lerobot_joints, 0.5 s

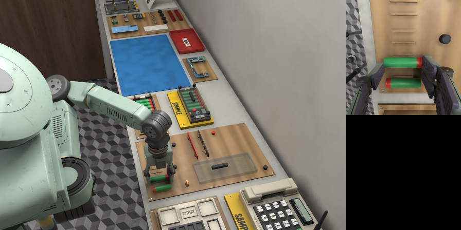R joints -89 109 71 139 64 88 -135, 510 70 852, 0 0 -100, 99 -12 0, 64. Torso joints 551. Base. Camera 286 -618 1783, 28 69 -67, 93 -37 0
{"j1.pos": -89.2, "j2.pos": 108.6, "j3.pos": 70.9, "j4.pos": 139.0, "j5.pos": 63.7, "j6.pos": 87.6, "j7.pos": -135.2, "grip.pos": 53, "t1.pos": 551.5, "forward.pos": 0.0, "left.pos": 0.0, "turn_left.pos": 0.0}

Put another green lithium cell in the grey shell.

{"j1.pos": -90.4, "j2.pos": 109.9, "j3.pos": 66.2, "j4.pos": 135.9, "j5.pos": 59.4, "j6.pos": 90.8, "j7.pos": -132.9, "grip.pos": 44, "t1.pos": 551.5, "forward.pos": -0.1, "left.pos": 0.2, "turn_left.pos": 0.0}
